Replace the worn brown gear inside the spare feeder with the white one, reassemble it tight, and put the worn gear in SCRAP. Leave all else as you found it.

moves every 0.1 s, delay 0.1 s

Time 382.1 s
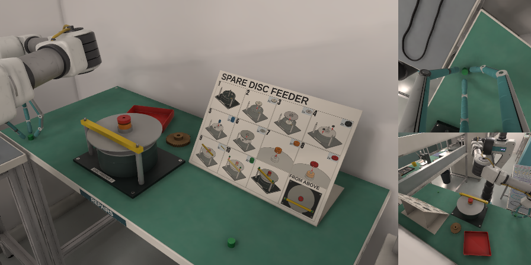C532 R354654500500600500563500578031t500478700i519511699m481511699e425566449

R499505499t500501500i498499500m501499500
Rt500505498i493496498m507496498
Rt500503500i498499500m501499500
Ri497498501m503498501
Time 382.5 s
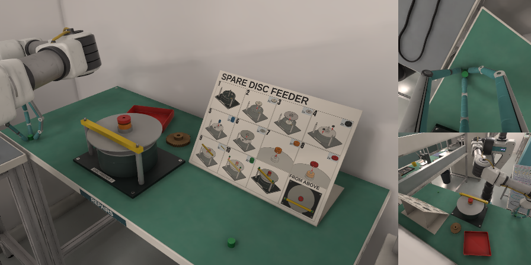C532 R354657500500600500563500578021t500483699i514508699m485508699e425567449

Rt500498501i500500501m499500501
Rt500502499i495497498m505497498
Rt500503498i494497497m506497497
R500497499t500506498i493496497m507496497
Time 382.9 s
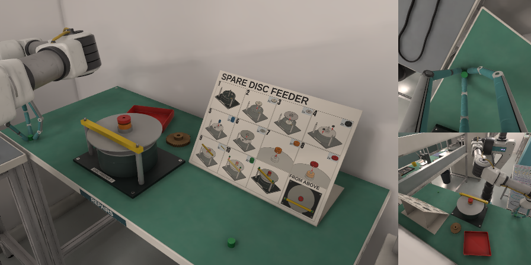C532 R354657500500600500563500578016t500485699i512507699m487507699e425567449

R500493499m507497498
R503485498
R508477496t500504499
R519470491m506496498
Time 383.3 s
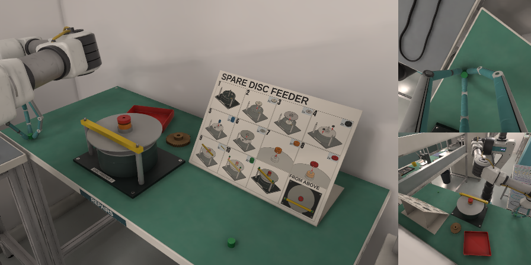C532 R354655500500600500563500578014t500486699i511506699m488507699e426566449

R533465485
R545461480
R551459476
R553458475
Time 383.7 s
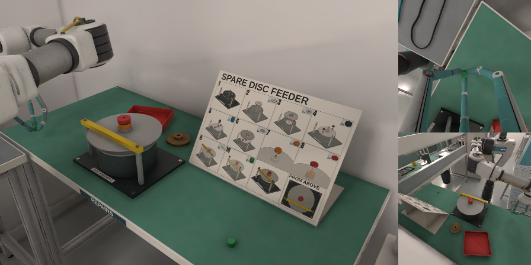C532 R363644496500600500563500578014t500486699i511506699m488507699e436559446

R554458475
R553458476
R553459476
R553459476
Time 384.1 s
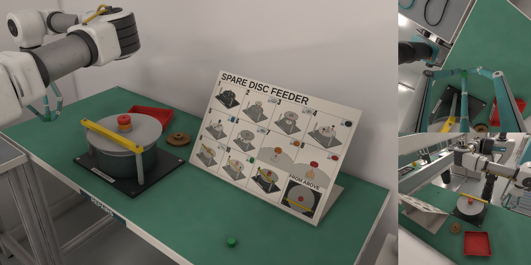C532 R382631488500600501563500578014t500486699i511506699m488507699e454551436

R553460476e542478461
R550464477
R547471478
R541485481
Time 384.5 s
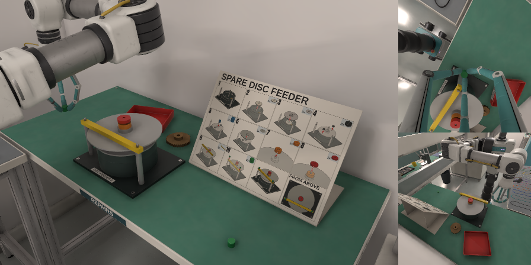C532 R400618480500600501563500578014t500486699i511506699m488507699e469544423

R534501485
R524512489
R514516493
R506514496
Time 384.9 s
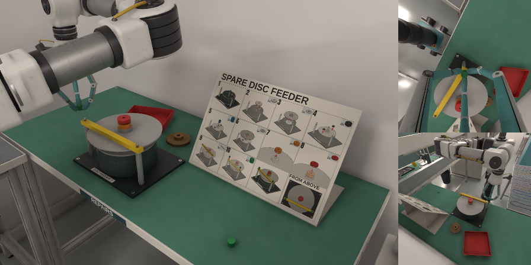C532 R412616474500600500563500578014t500486699i511506699m488507699e477544413

R501510499i493498498
R499505500
hold
hold
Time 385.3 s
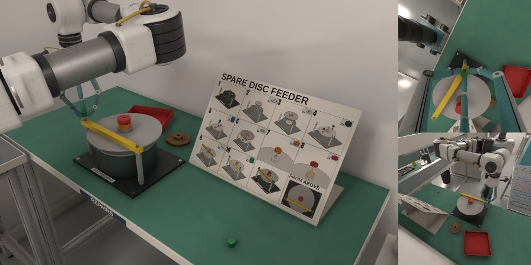C532 R414620473500600500562500578014t500486699i510507699m488506699e478546412

hold
hold
Ri495496498m507497498
R498499500
hold
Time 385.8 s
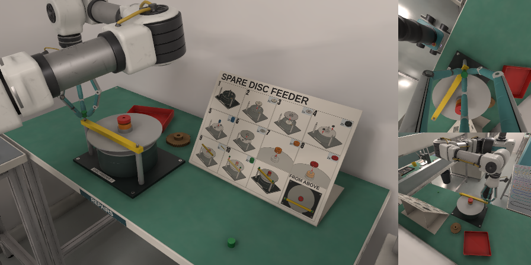C532 R414620473500600500563500578014t500486699i511506699m488507699e478546412

hold
R497500501
R497502501i494498498m506496498
R497504501
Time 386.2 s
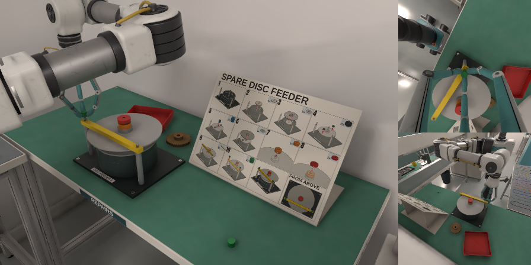C532 R414620473500600500563500578014t500486699i511506699m488507699e478546412

R498506501
R498507500
R498507500
hold
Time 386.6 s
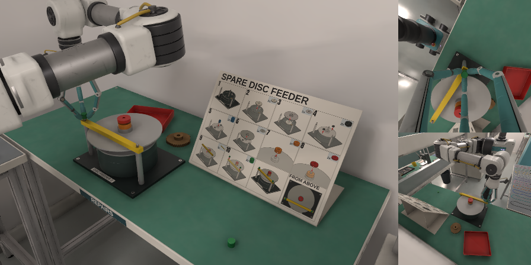C532 R414622474500600500563500578014t500487699i511507699m488506699e478547413

hold
hold
hold
R499499499
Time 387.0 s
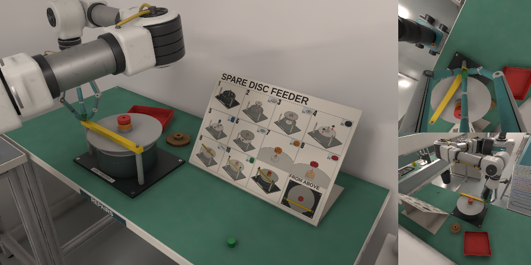C532 R414623474500600500563500578014t500487698i511507699m488506699e478548413

R499496499
R498493499
R498492499
R498493500
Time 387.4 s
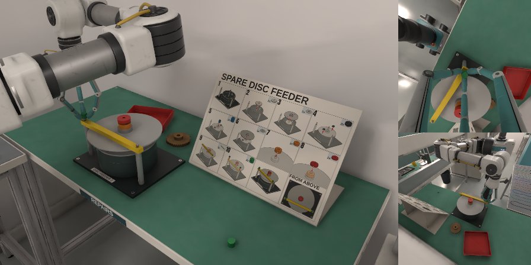C532 R414621474500600500563500578014t500487699i511507699m488506699e478547413

R498494500
hold
Ri494496498m507497497
hold
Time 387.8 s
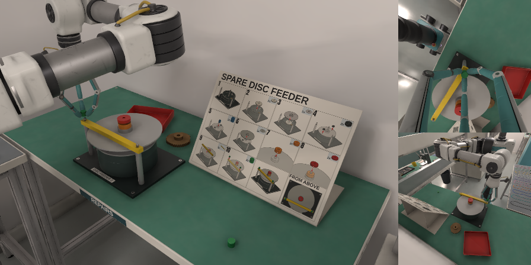C532 R413620474500600500563500578014t500487699i511507699m488506699e478546413

hold
R499501499
R500502499
R500505498
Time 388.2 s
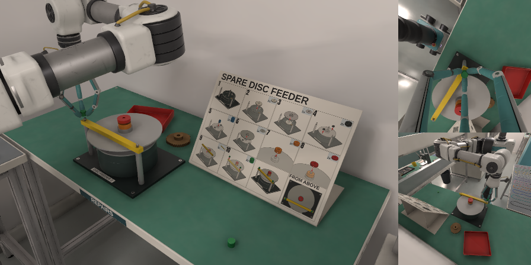C532 R414620474500600500563500578014t500487699i511506699m488507698e478546413

R499506499i493498498m506497498
R498507499
R498506500
R498504500
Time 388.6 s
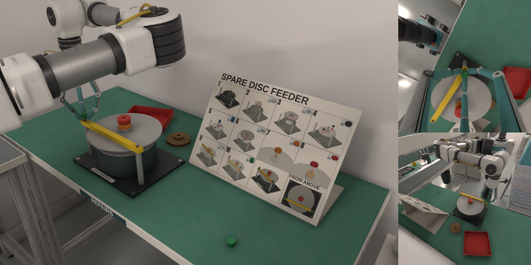C532 R414622473500600500563500578014t500487699i511507699m488507698e478547413

hold
hold
hold
Rt500503500i495498499m505497499
Rt500501500i498499500m502499500
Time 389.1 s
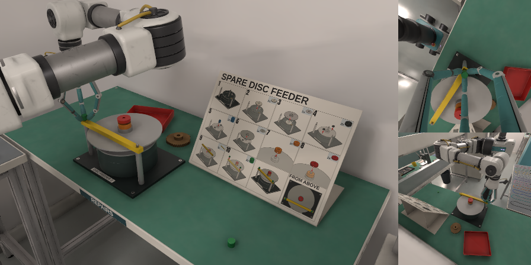C532 R414623473500600500563500578014t500487699i511507699m488507698e478548413

R499498500t500499500i501500500m499500500
R499497500t500498500i501501500m499501500
R500494500i502501499m499501499
R500492499t500499500
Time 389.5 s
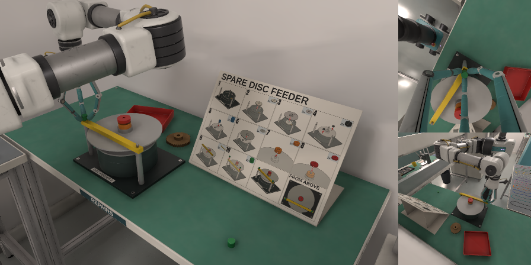C532 R414623473500600500562500578017t500485699i512507699m487507699e478548413

R500490499
R499490499t500498500i502501501m499501501
Ri502501501
Rt500498500i502501501m499501501
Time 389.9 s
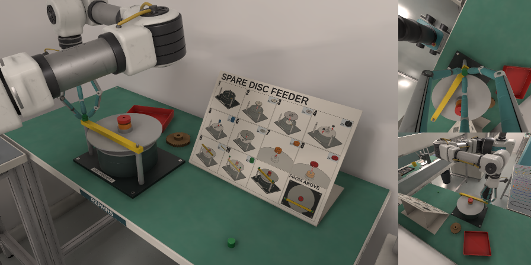C532 R414621473500600500563500578019t500484699i513508698m486508698e478547412

R499498500m499500500
Rt500502500i498498500m502499500
Rt500504500i496497500m504498500
hold
R498499500t500504500i496498500m504498500
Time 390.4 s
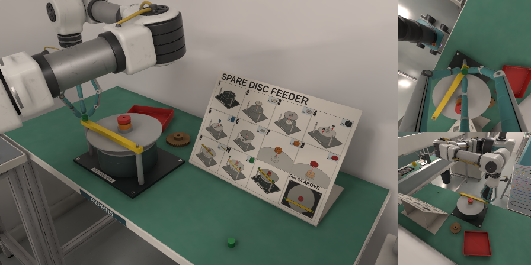C532 R414619473500600500563500578020t500484699i514508699m486508699e478546412

Rt500504500i496498500m504497500
Rt500504500
Rt500501500m501499500
Rt500504499i493496498m506496498
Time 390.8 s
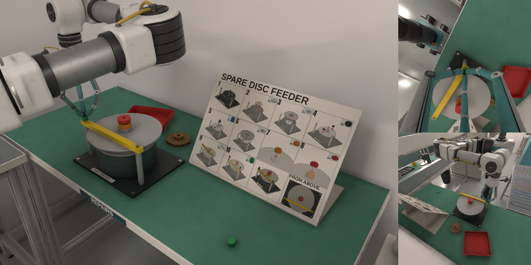C532 R414619473500600500563500578008t500489699i509505699m491505699e478546412

Rt500501500i499500500m501500500
Rt500502500i497498499m503498499
Rt500506498i492495497m508496497
R499502500t500500501i502501501m499501501
R499506500t500499501
R499509500
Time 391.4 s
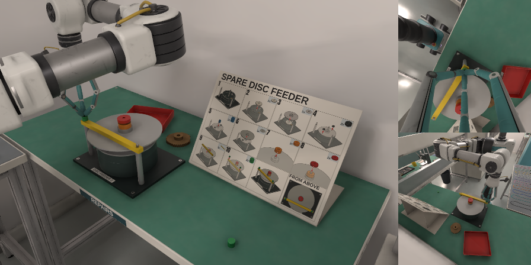C532 R414620473500600500563500578000t500493699i505502699m495503699e478546412

R499511500
R499511500
Rt500498501i503502501m498501501
Rm498502501
